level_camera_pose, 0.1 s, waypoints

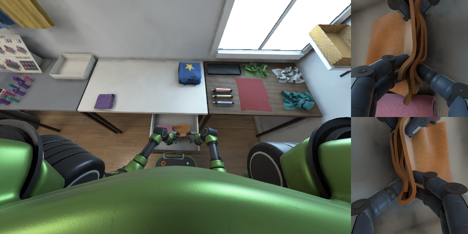R 109 947 254, -53 73 43, 1 -50 86, 4, tips 0 -13 146, 12 8 147, -12 7 147. L 17 948 255, 53 74 42, -1 50 -87, 4, tips 0 14 143, 12 -7 145, -12 -8 146. Base. Head 0 66. Camera 1640, 0 91 41, 100 0 0
R527737314447573543501450586004t500500500i500500500m500500500 L504737314553574542499550413004t500500500i500500500m500500500 B500500500 E500500

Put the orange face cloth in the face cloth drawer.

R527737313447573544501449586025t500485499i500520500m500520500 L504737313553573542499551414029t500516502i500479502m500479501 B500499500 E499500
